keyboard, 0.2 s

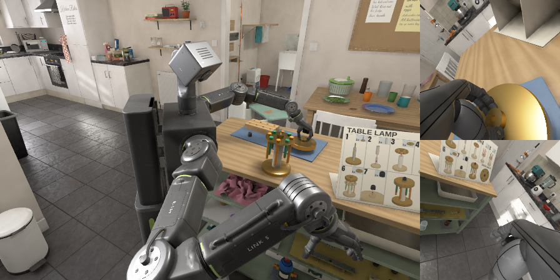R 253 453 343, 0 100 0, 99 0 16, 81, tips 13 -10 103, 18 89 104, 3 90 105, -11 90 102, -24 88 86. L 510 580 1141, 0 100 0, -96 0 27, 23, tips 12 -20 104, 21 -57 106, 5 -56 105, -8 -33 52, -17 -33 47. Base. Camera 1476, 0 45 89, 100 1 0

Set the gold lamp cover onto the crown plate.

L> a12 r44 s12 e5 x15 ring 0 0 -1
